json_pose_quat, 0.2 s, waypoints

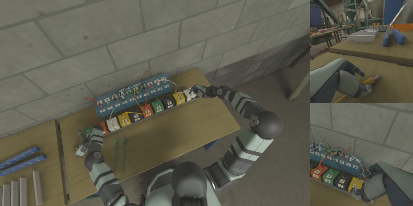R 506 -304 1069, 7 57 -82, 99 -13 -1, 16, tips 12 19 104, 13 59 105, 5 36 62, -8 34 56. L 555 492 823, 46 48 -75, 73 -69 1, 15, tips 13 -20 105, 12 -59 106, 6 -37 62, -8 -34 55. Base. Camera 120 28 1915, 45 -12 -89, -37 -93 -6
{"right": {"position": [0.506, -0.304, 1.069], "rotation": [0.200, -0.719, -0.627, -0.224], "gripper": 0.016, "thumb": [0.012, 0.019, 0.104], "index": [0.013, 0.059, 0.105], "middle": [0.005, 0.036, 0.062], "ring": [-0.008, 0.034, 0.056]}, "left": {"position": [0.555, 0.492, 0.823], "rotation": [0.137, -0.858, -0.370, -0.329], "gripper": 0.015, "thumb": [0.013, -0.020, 0.105], "index": [0.012, -0.059, 0.106], "middle": [0.006, -0.037, 0.062], "ring": [-0.008, -0.034, 0.055]}, "base": [0.000, 0.000, 0.000]}

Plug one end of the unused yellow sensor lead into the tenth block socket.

{"right": {"position": [0.507, -0.305, 1.068], "rotation": [0.201, -0.718, -0.627, -0.224]}, "left": {"position": [0.556, 0.496, 0.814], "rotation": [0.150, -0.843, -0.404, -0.323], "gripper": 0.016, "thumb": [0.012, -0.020, 0.105], "middle": [0.006, -0.037, 0.061]}}
